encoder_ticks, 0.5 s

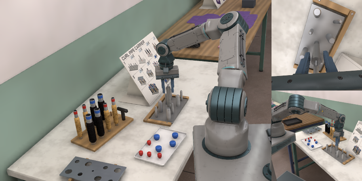R joints -75 -64 -117 93 -63 65 60, 277 -513 116, 0 0 -100, 100 9 0, 31. Torso joints 573. Base. Camera 194 993 906, 14 -88 -46, -99 -11 -10
1200,1319,718,3107,1333,2785,2727,31,573,0,0,2048

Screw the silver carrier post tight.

1199,1318,717,3109,1332,2783,2730,0,573,0,0,2048
